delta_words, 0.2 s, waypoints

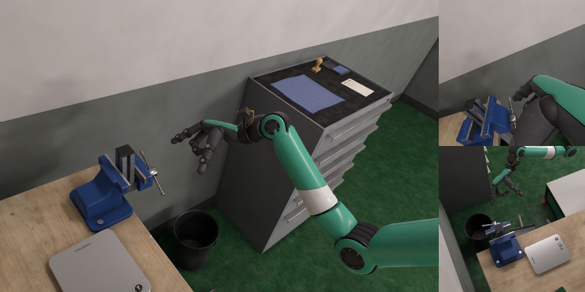R 21 628 688, -66 61 -44, -43 17 89, 100, tips 24 -38 140, 30 130 154, 7 36 106. Camera 1691, 12 64 76, 98 -18 0

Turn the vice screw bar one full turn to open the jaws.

R left 7 down 42 away 29 tipnear 3 ccw 5 tipleft 7 close 1t500500500m501500494
